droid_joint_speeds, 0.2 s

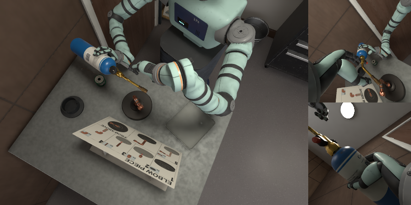R joints 41 41 -47 111 64 81 -81, 539 -145 275, 95 12 30, -27 -21 94, 64, tips 13 3 104, 17 82 106, 3 77 106. L joints 85 41 -15 90 139 -122 31, 485 82 373, 1 -17 -99, -19 97 -17, 53, tips 13 -7 104, 17 -72 105, 3 -72 105. Torso joints 232. Base. Camera 689 314 979, -23 -22 -95, -68 74 -1

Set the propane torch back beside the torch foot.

[0.24, 0.09, -0.08, -0.25, 0.46, -0.04, 0.64, 0.39, 0.000, 0.000, 0.000, 0.000, 0.000, 0.000, 0.000, 0.000, 0.000, -0.54, 0.39, 0.47, 0.79, -0.48, 0.40, 0.37, 0.35, 0.000, 0.000, 0.000, 0.000, 0.000, 0.000, 0.000, 0.000, 0.000, 0.004, 0.000, 0.000, 0.00]
